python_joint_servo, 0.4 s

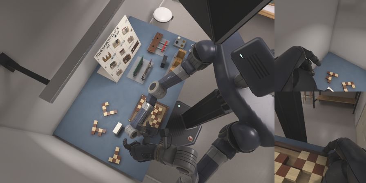R joints -18 52 -51 28 73 -109 -87, 349 19 28, -37 -43 -82, -76 65 0, 52, tips 15 0 124, 15 88 125, 7 45 63, -10 43 56, -22 41 51. L joints 29 80 -30 100 60 -103 71, 521 102 502, 13 -63 -77, -98 -20 0, 39, tips 15 -10 124, 16 -83 125, 6 -44 74, -10 -40 66, -22 -40 59. Torso joints 641. Base. Camera 538 155 1208, -11 -33 -94, -97 24 2
right.servo_j([-0.309, 0.911, -0.882, 0.491, 1.278, -1.894, -1.520])
right.gripper.move(0.052)
right.move_thumb(0.015, 0.000, 0.124)
right.move_index(0.015, 0.088, 0.125)
right.move_middle(0.007, 0.045, 0.063)
right.move_ring(-0.010, 0.043, 0.056)
right.move_little(-0.022, 0.041, 0.051)
left.servo_j([0.501, 1.394, -0.519, 1.749, 1.040, -1.790, 1.237])
left.gripper.move(0.039)
left.move_thumb(0.015, -0.010, 0.124)
left.move_index(0.016, -0.083, 0.125)
left.move_middle(0.006, -0.044, 0.074)
left.move_ring(-0.010, -0.040, 0.066)
left.move_little(-0.022, -0.040, 0.059)
torso.move(0.641)
base.move(0.000, 0.000, 0.000)

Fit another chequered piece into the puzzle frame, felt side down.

right.servo_j([-0.289, 0.905, -0.878, 0.542, 1.278, -1.916, -1.489])
right.gripper.move(0.058)
right.move_thumb(0.014, -0.002, 0.124)
right.move_index(0.015, 0.096, 0.125)
right.move_middle(0.007, 0.044, 0.069)
right.move_ring(-0.010, 0.042, 0.060)
right.move_little(-0.022, 0.040, 0.055)
left.move_index(0.016, -0.084, 0.125)
left.move_middle(0.006, -0.043, 0.074)
left.move_little(-0.021, -0.040, 0.059)
